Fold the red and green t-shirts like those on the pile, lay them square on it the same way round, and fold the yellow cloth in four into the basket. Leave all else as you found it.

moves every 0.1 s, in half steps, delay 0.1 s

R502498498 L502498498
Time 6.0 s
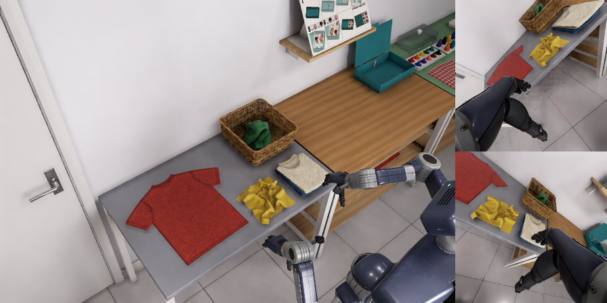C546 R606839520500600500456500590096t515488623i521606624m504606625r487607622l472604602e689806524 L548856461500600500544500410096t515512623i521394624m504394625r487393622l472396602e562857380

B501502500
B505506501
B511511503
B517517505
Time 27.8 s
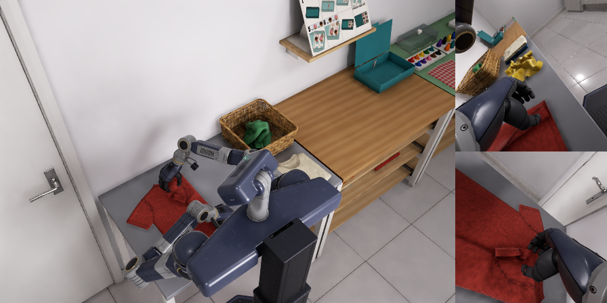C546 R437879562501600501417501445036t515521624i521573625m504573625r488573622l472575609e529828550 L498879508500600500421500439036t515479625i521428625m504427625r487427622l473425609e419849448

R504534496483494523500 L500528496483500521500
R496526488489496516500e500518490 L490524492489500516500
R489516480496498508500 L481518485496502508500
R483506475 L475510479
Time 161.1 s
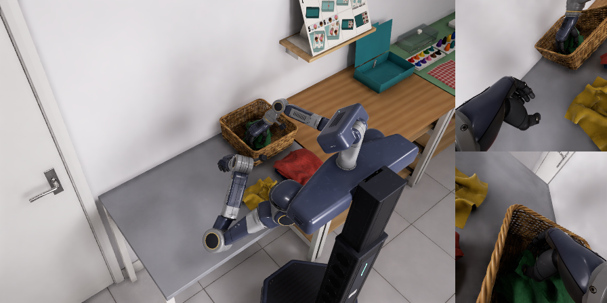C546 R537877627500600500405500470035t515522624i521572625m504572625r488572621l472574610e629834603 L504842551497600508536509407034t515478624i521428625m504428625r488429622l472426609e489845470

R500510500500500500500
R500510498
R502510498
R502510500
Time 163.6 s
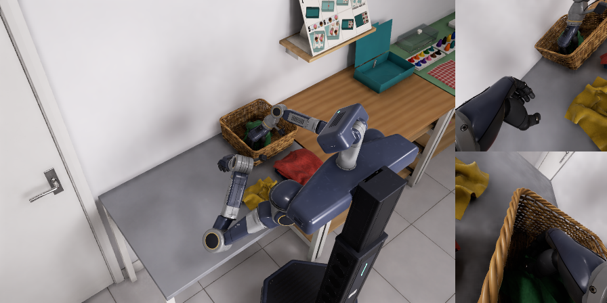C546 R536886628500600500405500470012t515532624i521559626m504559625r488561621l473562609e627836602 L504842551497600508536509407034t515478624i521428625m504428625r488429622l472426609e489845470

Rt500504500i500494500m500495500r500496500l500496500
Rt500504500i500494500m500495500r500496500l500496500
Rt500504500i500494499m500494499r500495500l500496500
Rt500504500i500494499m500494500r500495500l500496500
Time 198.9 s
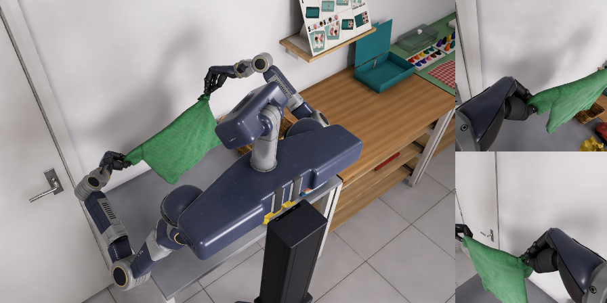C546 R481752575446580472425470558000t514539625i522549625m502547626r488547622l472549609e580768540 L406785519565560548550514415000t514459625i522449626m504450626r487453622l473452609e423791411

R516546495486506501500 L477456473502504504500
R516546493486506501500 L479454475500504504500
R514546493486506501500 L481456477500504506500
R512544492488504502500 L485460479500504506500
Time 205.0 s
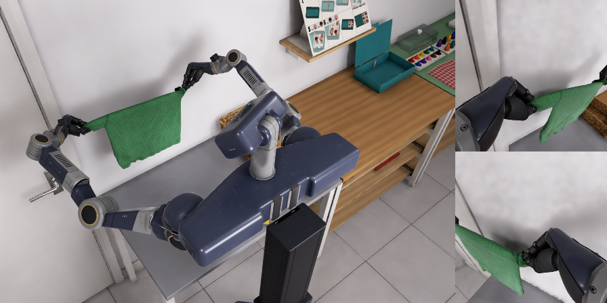C546 R457768603441571461431481570000t514539625i522549625m502547626r488547622l472549609e554764550 L370768541561566545544519412000t514458624i522448626m504450626r487453622l473452609e403760441

R504546498e494542500 L504544498e502540506
R502540496e494538500 L502538496e502536506
R502538498e494538500 L502538496e502538508
R504538498e494540500 L504540496e502538506
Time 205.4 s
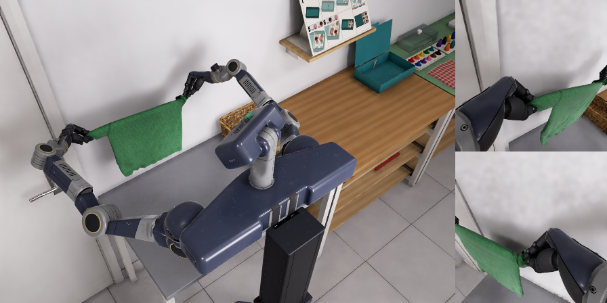C546 R457778603441571461431481570000t514539625i522549625m502547626r488547622l472549609e554774550 L370778541561566545544520412000t514458624i522449626m504450626r487453622l473452609e403770441

R504540498e494540500 L504542496e502538506
R502538498e494536500 L502538496e502536506
R502538498e494536502 L502538498e502536508
R502542496e494540500 L502540498e502538506
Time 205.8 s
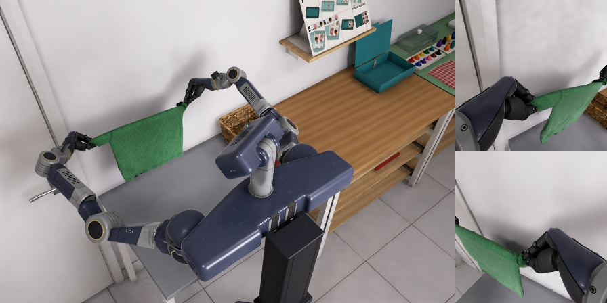C546 R457787603441571461431481570000t514539625i522549625m502547626r488547622l472549609e553783550 L370787541561566545544519412000t514458624i522449626m504450626r487453622l473452609e403779442

R504542496e494542500 L502540496e502538506
R504540498e494540500 L502540496e502538506
R502538498e494538502 L502538496e502538506
R502542498e494540502 L502540496e502540506
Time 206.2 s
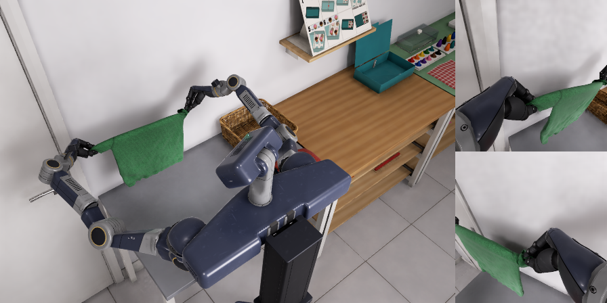C546 R457797603441571461431481570000t514539625i522549625m502547626r488547622l472549609e553793550 L370796541561566545544519412000t514458624i522448626m504450626r487453622l473452609e403789442

R502542498e494542500 L502542496e502540506
R502538498e496540502 L502538498e500538506
R502528498e496532502 L502528498e500532506
R504516498e496520502 L504516496e502518506
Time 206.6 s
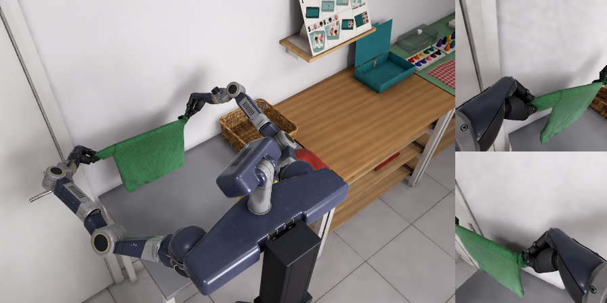C546 R457805603441571461431481570000t514539625i522549625m502547626r488547622l472549609e553802550 L370805541561566545544520412000t514458624i522449626m504450626r487453622l473452609e403798442

R504506496 L504506496
R504500496 L502500496
hold
hold
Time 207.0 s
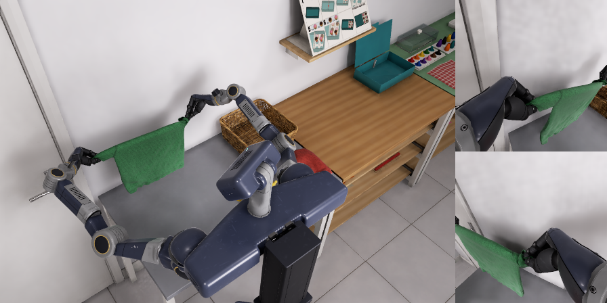C546 R457806603441571461431481570000t514539625i522549625m502547626r488547622l472549609e554803550 L370806541561566544543519412000t514458624i522449626m504450626r487453622l473452609e403799442

hold
hold
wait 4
R502504498 L502504496
R502510498 L502510496
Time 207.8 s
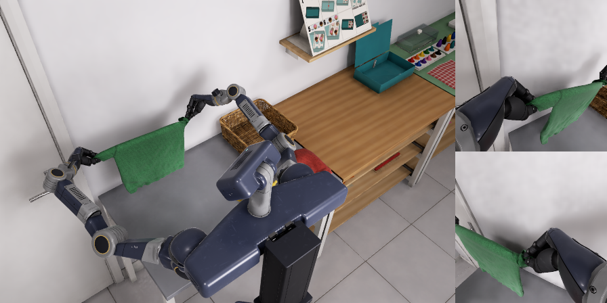C546 R457806603441571461431481570000t514539625i522549625m502547626r488547622l472549609e553803550 L370806541561566544543519412000t514458624i522449626m504450626r487453622l473452609e403799442

R504522496 L504520496
R506530494 L506530494
R508538492 L506540490500498500500
R508542490 L509542486
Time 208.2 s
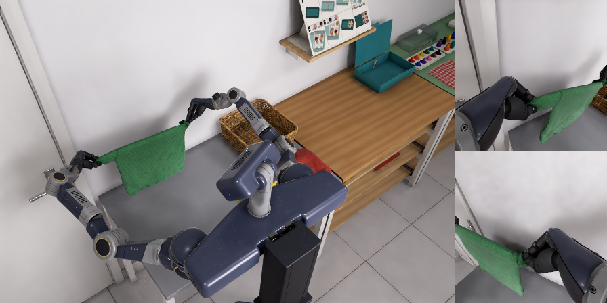C546 R458813603441571461431481570000t514539625i522549625m502547626r488547622l472549609e554807548 L371813540560566545544519412000t514458624i522449626m504450626r487453622l473452609e403804440

R513542484 L513542482
R517538477502502498500 L517538477
R521534471 L521534471498500502500
R523528469502500498500e531528485 L521530467
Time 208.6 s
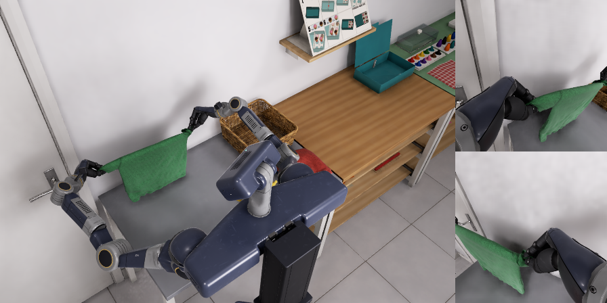C546 R461822598441571462431481570000t514539625i522549625m502547626r488547622l472549609e559816545 L374822536560567545544519412000t514458624i522449626m504450626r487453622l473452609e405813434

R523528467502500498500 L523528467498500502500
R523528469502500498500 L525528467498500502500
R523530469502500498500 L523528469500500504500e509530464
R523530469502500498500 L521530469500500504500
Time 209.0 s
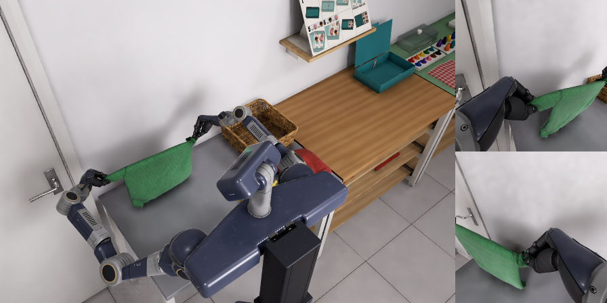C546 R466829591442573464431481570000t514539625i522549625m502547626r488547622l472549609e566822541 L380829529558569544544519412000t514458624i522448626m504450626r487453622l473452609e407821426

R523532469502500496500 L521532469498500502500
R523532471502500496500 L523532471498500502500
R521532471502500496500 L523532471498500504500
R521532471504500496500 L521530469498500504500
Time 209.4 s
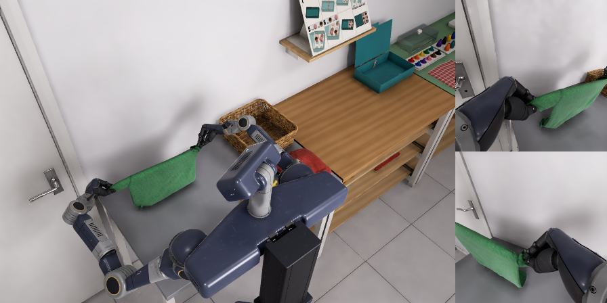C546 R470836585444575465431481570000t514539625i522549625m502547626r488547622l472549609e571829535 L384836523556570544544519412000t514458624i522448626m504450626r487453622l473452609e411829419

R521530471e521522475 L521530469498500504500
R521532469502500498500e521522473 L521532469498500504500
R523532469502500496500 L523530471498500504500
R523532471504500496500 L523530471498500504500
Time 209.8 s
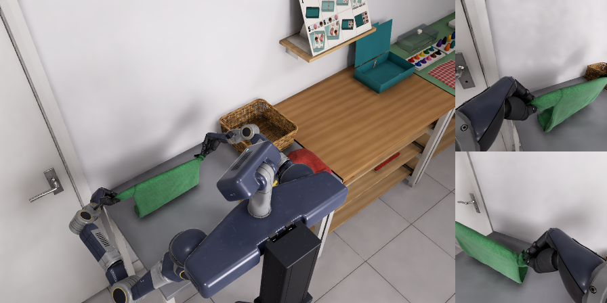C546 R474843579445577467431481570000t514539625i522549625m502547626r488547622l472549609e576835529 L388843517553573543544519412000t514458624i522448626m504450626r487453622l473452609e417835413

R521530471504500496500 L521532471498500504500
R521532471502500496500 L521532469
R523532471502500496500 L521530469498500504500
R523532469504500496500 L521530471498500504500
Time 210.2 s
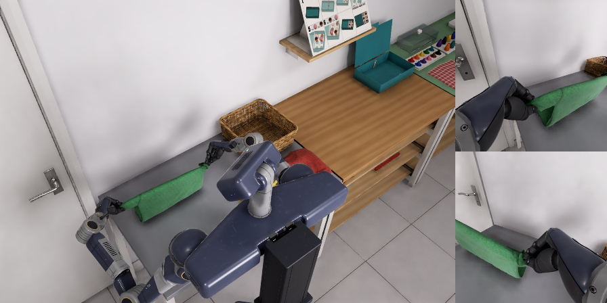C546 R479851573447579469431481570000t514539625i522549625m502547626r488547622l472549609e579841521 L393850511551575542544519412000t514458624i522448626m504450626r487453622l473452609e424841408

R521532469504502496500 L521532471498500504500e529520477
R521532471 L521532471498500504500e531518477
R521532471502500496500 L521532471498500504500
R521532471502500496500e508518460 L523532471498500504500
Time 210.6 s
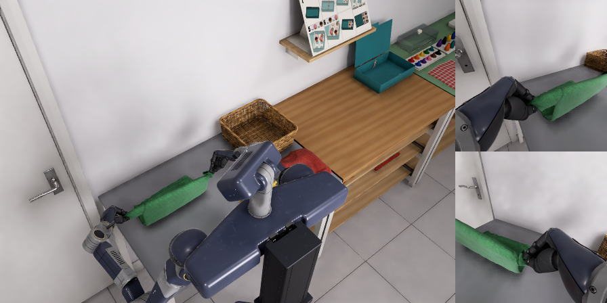C546 R483858567449581471431481570000t514539625i522549625m502547626r488547622l472549609e580846511 L397858505549577541544519412000t514458624i522448626m504450626r487453622l473452609e431846404

R521532471504500496500e506518456 L521532469498500504500
R523532471e502520454 L521530469498500504500
R521532471502500496500 L521532471498500504500
R521532471504500496500 L521532471498498504500
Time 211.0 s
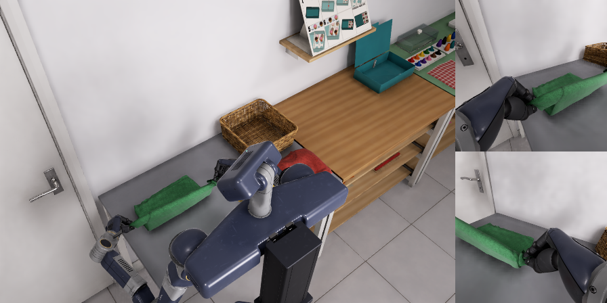C546 R488866560451583474431481570000t514539625i522549625m502547626r488547622l472549609e580851500 L402866497546579540544519412000t514458624i522448626m504450626r487453622l473452609e441850402

R521532471504500496500 L521532471498498504500
R521532469502500496500 L521532471498500504500
R521532469504502494500 L521532471496500504500
R521534471504502494500e447520426 L523532471496500506500
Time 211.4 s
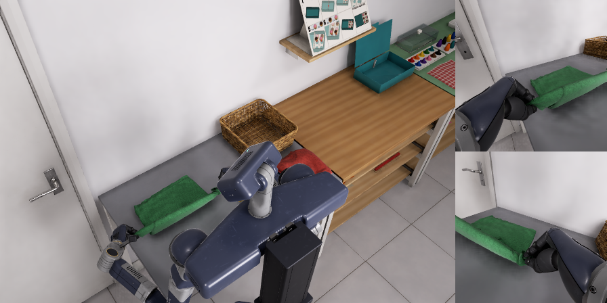C546 R492873554452585477431481570000t514539625i522549625m502547626r488547622l472549609e575856486 L406873492543581539545519412000t514458624i522448626m504450626r487453622l473452609e452855402

R519532473504500494500e411518420 L521530473498500506500
R519528473504500494500e365510419 L519530473498500506500
R517526475504500496500e365496433 L517528475496500506500
R515524477504500496500e408488454 L517524479496500504500
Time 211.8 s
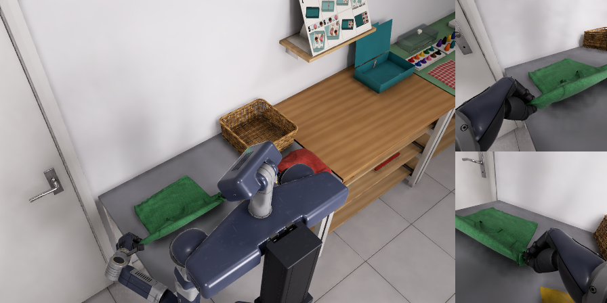C546 R496879549454587480432480570000t514539625i522549625m502548626r488547622l472549609e549857469 L410880486539584538544519412000t514458624i522448626m504450626r487453622l473452609e465857406

R513520480502500494500e459490470 L515518485498500504500
R510512488502500496500e487496485 L510510488
R508506494e500500494 L504504494
R504502496
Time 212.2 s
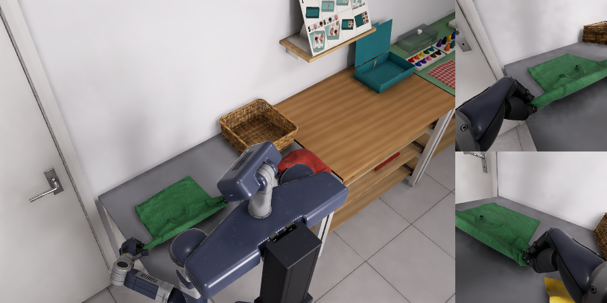C546 R498883546456588482431481570000t514539625i522549625m502548626r488547622l472549609e542856464 L412883484537585537544519412000t514458624i522448626m504450626r487453622l473452609e470858409

L502500498
hold
hold
hold
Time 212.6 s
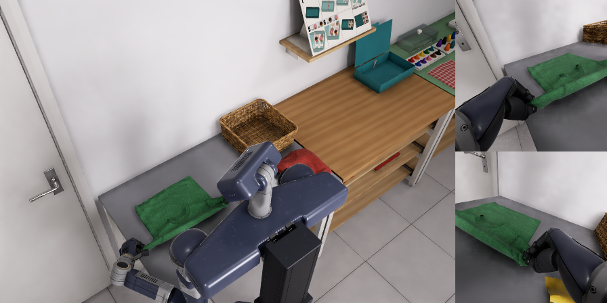C546 R498883546456588481431481570000t514539625i522549625m502548626r488547622l472549609e543856464 L412883484538585537544519412000t514458624i522448626m504450626r487453622l473452609e470858409

R502500500500500498500 L500498498500500502500
R502500498t504523490i498490495m502496497r499505501l499505501e510502500 L500500498498498502500t504479490i498512495m501504497r499495501l498495501e506500510
R502500496502500498500t502503497i499506500m501510500r499512502l498512501e508500496 L502500498498498502500t502499497i499494500m500491499r499485501l498485501
R504502496502502496500t501485500i500519500m501518500r500521501l500522501e504500494 L506502498496500504500t501517500i499483500m500484500r500477500l499478501
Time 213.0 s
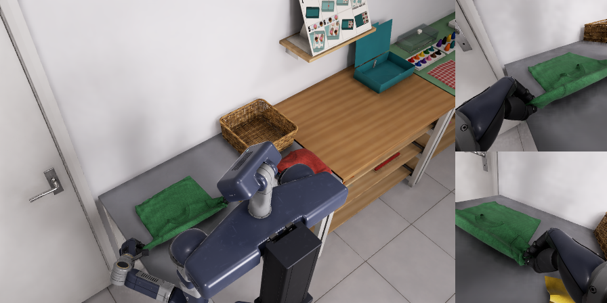C546 R498883546458589482431481570000t514541624i523552626m503551626r487552623l471554610e544856464 L412883484536586537545519412000t514458624i522446626m504447625r487447622l471445610e472858411

R504504496504502492500t501480501i500520500m501518500r500519499l501517500 L504504496494498506500t501521501i499481499m500481500r500484499l501480499
R502504496504502492500t501481501i498517499m501513499r501513499l501510499 L504504496494498506500t500520501i500485499m500486500r501492499
R502502494504500492500t500492500i498507500m501508500r500506499l501506499 L504502496494498508500t500508500i500494499m500493500r501495500l501495499
R504502494504500490500i499502500 L504502496492498508500
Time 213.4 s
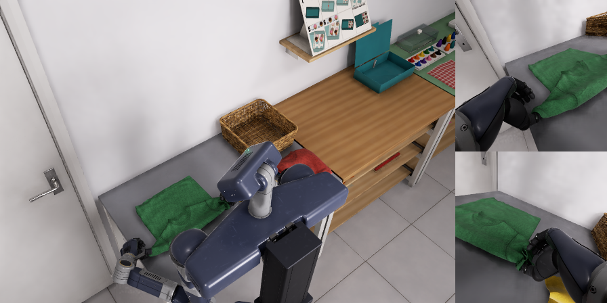C546 R499884545463592485431483570035t515521624i521572625m504570625r487572622l472572609e542855462 L412884483532589533545517412036t515479624i521428625m504428625r487430622l472426609e474858413

R502500496504502490500m500502500 L504500498492498508500r500497500
R502500496504502490500r500501500 L504500498492500508500
R502498496504502490500 L504498496492500508500
R504498498502502490500 L502496496492498506500
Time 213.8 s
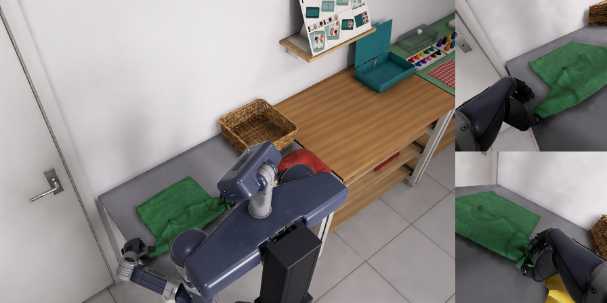C546 R499885545470595489431486571037t515521624i521572625m504572625r487573622l472574609e541855459 L412885482526593527545513412036t515479624i521428625m504427625r488427622l472425609e477858414

R504498498502500490500 L502496496492498506500
R504496500502500492500 L500496496494500506500
R504496500
R504498498500500498500 L500498498498500502500
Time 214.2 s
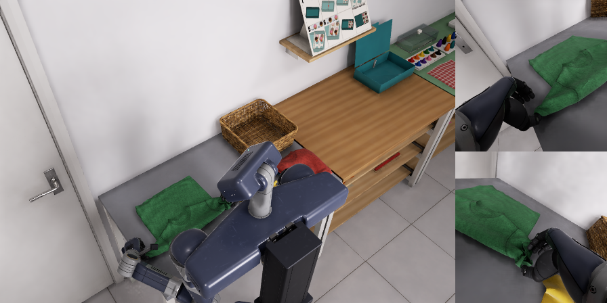C546 R500884545475596490430489571037t515521624i521572625m504572625r487573622l472574609e542855460 L412884482523594523545511411036t515479624i521428625m504427625r488427622l472425609e477858415

R502500498500500498500
hold
hold
R502494498502500500500 L502494498498500502500
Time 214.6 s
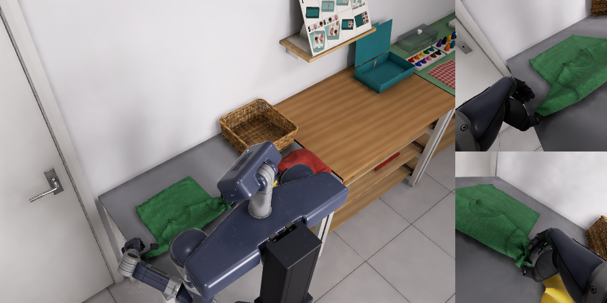C546 R500884545476596490430490571037t515521624i521572625m504572625r487573622l472574609e542855460 L412884482523595523545511411036t515479624i521428625m504427625r488427622l472425609e477858414

R502488498502500498500 L502488498
R500478498502498496500 L502478500496502506500
R500468500502498494500 L502470502494504510500
R498462502502498492500e527510525 L502462504490506512500
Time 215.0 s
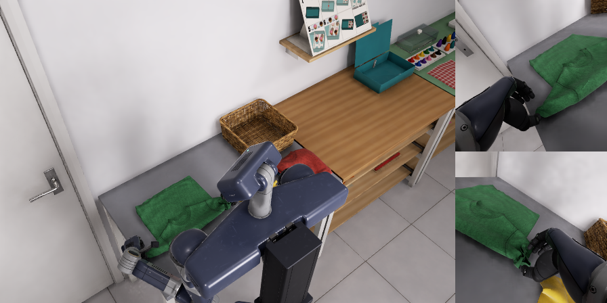C546 R500880545479597491429491570037t515521624i521572625m504572625r487573622l472574609e545856461 L412880482518596519543509410036t515479624i521428625m504427625r488427622l472425609e475858413

R496458502504500490500e541512536 L504458508487508514500
R484466499505502486500e566514551 L509466516487506514500
R472476497505502486500e605510584 L515476527488506512500
R466486499502504488500e614498609 L519482533490506510500
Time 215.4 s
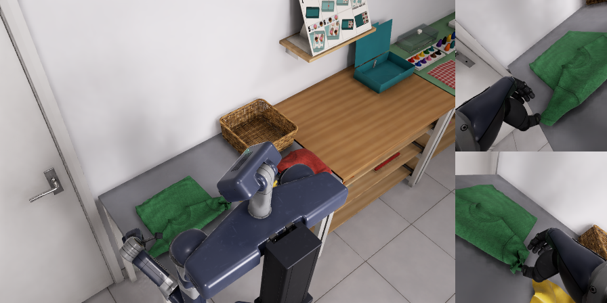C546 R497873545488599495429495570037t515521624i521572625m504572625r487573622l472574609e560858474 L413873485510599509538504408036t515479624i521428625m504427625r487427622l472425609e465858408

R460492496502506492500e578486609 L523488537492504508500
R454492498502506494500e534484591 L524492539494502504500
R456494496500508496500e507484578 L523494537496502502500
R458494496500508496500 L519496533498502502500
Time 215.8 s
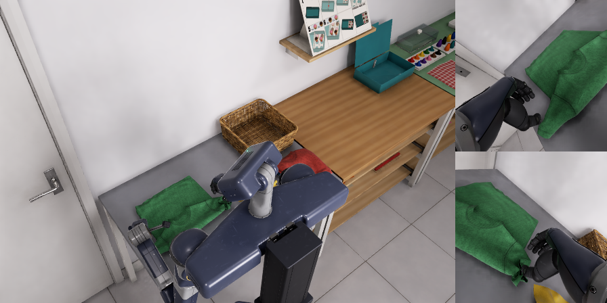C546 R487871545494600496432499573037t515521624i521572625m504572625r487573622l472574609e570855495 L418871493506600503536500407036t515479624i521428625m504427625r487427622l472425609e455856407

R466496497502506496500 L517498527498500502500
R476498497502504498500 L515498521
R484498497 L510498512
L506498504
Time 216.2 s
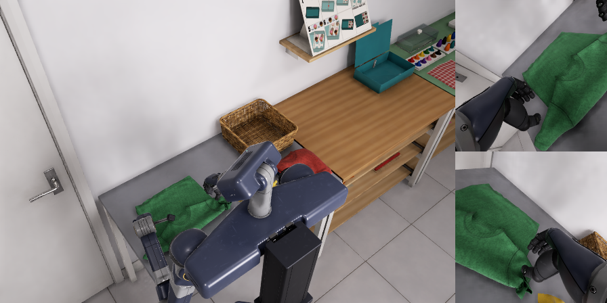C546 R481871545496600497435500576037t515521624i521572625m504572625r487573622l472574609e568853503 L420871498505600502536500407036t515479624i521428625m504427625r487427622l472425609e451855408

L502500500500502500500
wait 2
L502498498
hold
R502500500
hold
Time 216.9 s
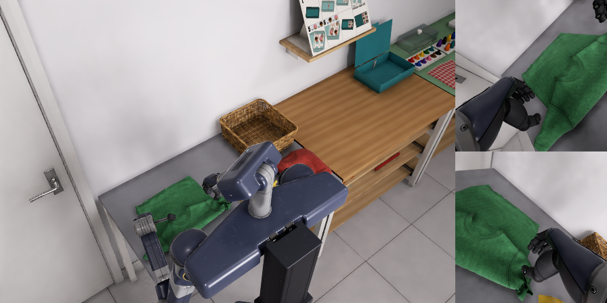C546 R481871545496600497435500576037t515521624i521572625m504572625r487573622l472574609e568853503 L421871498505600502535500406036t515479624i521428625m504427625r488427622l472425609e450855409

hold
R500500498500502500500t500503500i500498500m500498500r500497500l500497500 L502500500500498500500t500498500i500501500m500502500r500503500l500503500
R498500498t500504500m500499500r500496500 L504500500500494500500t500496500i500504500m500504500r500504500l500504500
R494502498500504500500t501513498i500494499m500497499l500497500 L508502502502490500500
R492504500500506502500t500503500i500499500m500499500 L512502506502484500500t500494499i500502500m500501500
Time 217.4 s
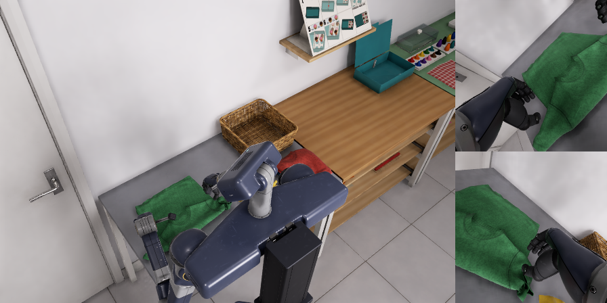C546 R480871545496600497436500577029t515526624i521569625m504570625r487569622l472572609e567853503 L421871499506600502539500408030t515476624i521431625m504431625r488431622l472429609e452855409

R488506498502506502500t501511497i500494499m500496499 L514504509502478502500t500499500m500501500
R484506497502508502500t499496501i500500501m500499501 L518508511504476502500t500493499i500503500m500502500
R480508497500510504500 L520510513504472500500t500501500i500500501m500501500
R478512497500512504500 L520512513502468500500t500495499i500503500m500502500
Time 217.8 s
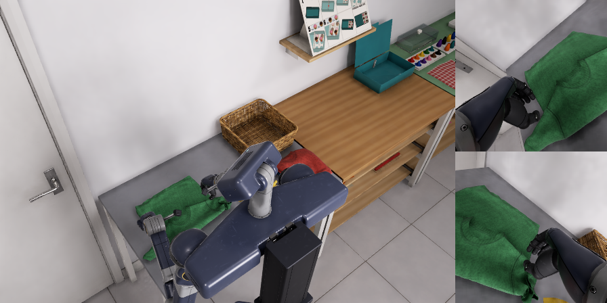C546 R476873545493600497442498581026t515527624i521568626m504569626r487569622l472571609e565853504 L425873502504600506558502419024t515472624i521432626m504432625r488431622l472429609e458857410

R478516497500512502500 L519516515502468500500t500504501i500499500m500499500
R480518497502510502500 L520518513504472500500
R482520497502508502500 L518520511504476500500
R484522495500506502500 L518522509502480500500
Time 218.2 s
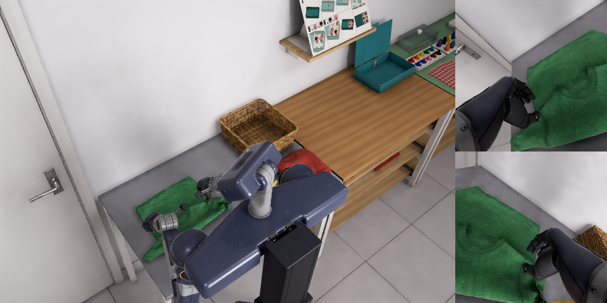C546 R472877545492600498447497585028t515526624i521568626m504569626r487569622l472571609e562853505 L428877505503600508572503431028t515474624i521432625m504432625r488431622l472429609e462858412

R490524496500504502500 L514526509500488500500
R492528494 L510528506500494500500
R494526494 L508526502
R496524494 L508524500
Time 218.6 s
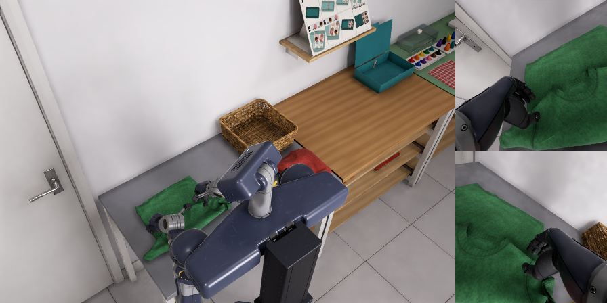C546 R470883544491600498449497586028t515526624i521568626m504569626r487569622l472571609e562854503 L431883507503600509576503435028t515475624i521432625m504431625r488431622l472429609e465858412

R500520496 L502520500
R500514498 L502516500
R502510498 L500510498
R502506498e504498502 L500506498
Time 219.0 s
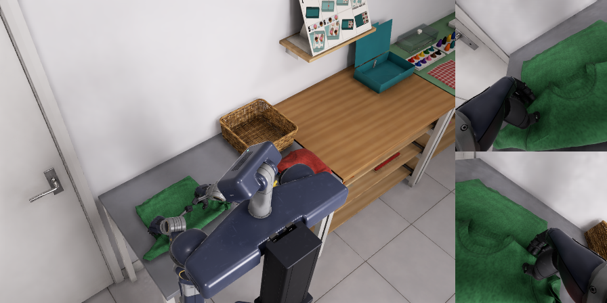C546 R469887544491600498449497586028t515526624i521568626m504569626r487569622l472571609e562855501 L431887507503600509576503435028t515475624i521432625m504431625r488431622l472429609e468858411

hold
R500500500
hold
hold
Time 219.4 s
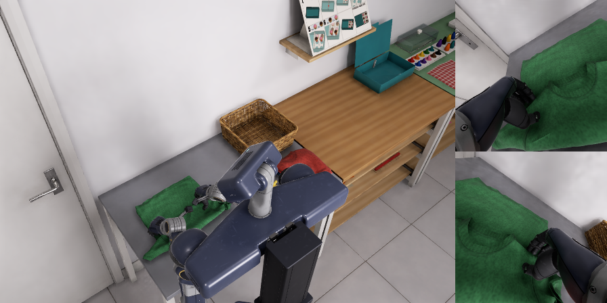C546 R469887544491600498449497586028t515526624i521568626m504569626r487569622l472571609e562854501 L431887507503600509576503435028t515475624i521432625m504431625r488431622l472429609e468858411

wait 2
R502500498t500505500i500493500m500494500r500495500l500495500 L502500498t500495500i500505500m500505500r500505500l500505500
L500502498
Rt500505500i500493500m500494500r500495500l500495500 L500502498t500495500i500505500m500505500r500505500l500505500
R500500498t500505500i500493500m500494500r500495500l500494500 Lt500496500i500505500m500505500r500505500l501506500
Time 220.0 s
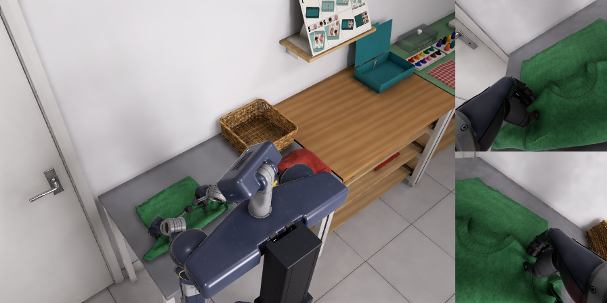C546 R470887544491600499449497586017t515530625i521561626m504563626r487564622l472566609e562854501 L431887507503600509576503435019t515470624i521437625m504436625r488436622l472434609e468858411

Rt500505500i500493500m500494500r500495500l500494500 Lt500496500i500505500m500505500r500505500l501506500
Rt500505500i500492499m500494499r500495500l501494500 Lt500495500i500505500m500505500r500505500l500505500
Rt500506500i500492499m500494499r500495500l501494500 Lt500495500i500505500m500505500r500505500l500505500
Rt500506500i500493499m500494500r500495500l500494500 Lt500495500i500506500m500505500r500505500l500505500
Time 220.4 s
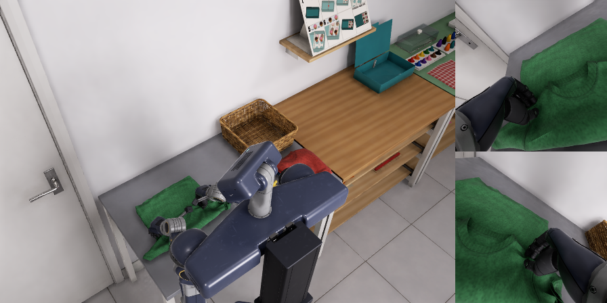C546 R469887544491600499449497586004t514536625i521553626m504555625r487558622l473558609e562854501 L431887507503600509576503435007t515465625i521443626m504443625r487442622l472441609e468858411

Rt501506499i500494498m500495500r500495500l500494500 Lt500495500i500506500m500505500r500506500l500506500
Rt501507500m500495500r500494500l500494500 Lt500495500i500506500m500505500r500506500l500506500
Rt501508499m500494499r500494500l500495500 Lt500495500i500507499m500505500r500506500l500506500
Rt501511496i499496498m500497498r500494500 Lt500494500m500506500r500505500
